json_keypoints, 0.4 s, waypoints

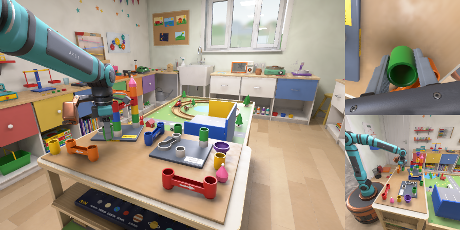R 468 371 848, -1 1 -100, -34 -94 0, 35. Camera 221 -291 1151, 63 71 -33, 75 -67 -2
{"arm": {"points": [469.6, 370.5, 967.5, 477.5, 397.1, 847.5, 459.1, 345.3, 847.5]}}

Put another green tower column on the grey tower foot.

{"arm": {"points": [554.9, 257.2, 994.8, 571.8, 271.6, 874.7, 537.4, 242.6, 874.9]}}
